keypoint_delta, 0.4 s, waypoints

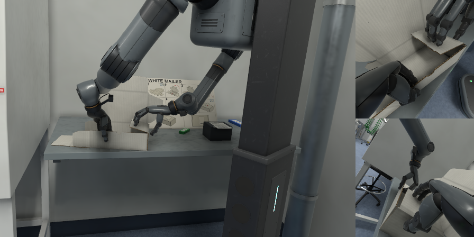R -117 332 1225, -46 89 -1, -89 -46 0, 64, tips 17 7 124, 27 88 125, 6 88 124, -16 86 121. L -270 379 1173, 21 94 -25, -9 -24 -97, 0, tips 18 -40 122, 24 -54 122, 6 -55 122, -13 -52 121. Base. Camera 1224, 2 22 97, 100 -8 0

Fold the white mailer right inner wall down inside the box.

R470503500506490500584547501t502531496i498481499m500487499r500493500 L500511497501498497501498496t503476488i499511495m500503499r500501500 B500500499
